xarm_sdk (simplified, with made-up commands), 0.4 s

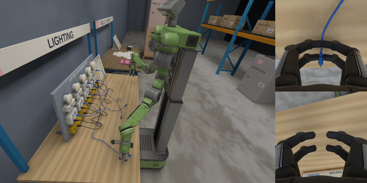R 272 -484 919, 0 0 -100, 18 98 0, 22, tips 18 -19 131, 18 19 131, -18 19 131, -18 -20 131. L 289 517 807, 0 1 -100, -14 -99 -1, 0, tips 18 6 129, 18 -3 129, -18 -11 129, -18 11 129. Base. Camera 289 1011 1636, -6 -84 -54, -100 1 10
right.set_servo_cartesian([271.6, -484.2, 918.6, 179.9, 0.1, 169.7])
right.set_gripper_position(151)
right.move_thumb(18.4, -19.2, 130.8)
right.move_index(18.4, 19.2, 130.7)
right.move_middle(-18.4, 18.9, 130.9)
right.move_ring(-18.4, -19.6, 130.7)
left.set_servo_cartesian([289.3, 517.2, 806.8, -179.3, 0.4, -8.1])
left.set_gripper_position(0)
left.move_thumb(18.0, 6.4, 129.3)
left.move_index(18.4, -3.5, 129.2)
left.move_middle(-18.4, -11.1, 129.1)
left.move_ring(-18.4, 11.0, 128.6)
base.move(0.0, 0.0, 0.0)

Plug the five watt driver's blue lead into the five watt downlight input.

right.set_servo_cartesian([271.8, -483.9, 918.7, 179.8, 0.1, 169.7])
right.move_thumb(18.4, -19.5, 130.6)
right.move_index(18.4, 19.4, 130.7)
right.move_middle(-18.4, 19.5, 130.8)
right.move_ring(-18.4, -19.5, 130.9)
left.set_servo_cartesian([289.5, 518.0, 808.1, -179.4, 0.5, -8.4])
left.move_thumb(17.9, -6.6, 120.8)
left.move_index(18.4, 16.5, 113.4)
left.move_middle(-18.4, 9.2, 115.2)
left.move_ring(-18.4, -9.9, 115.6)
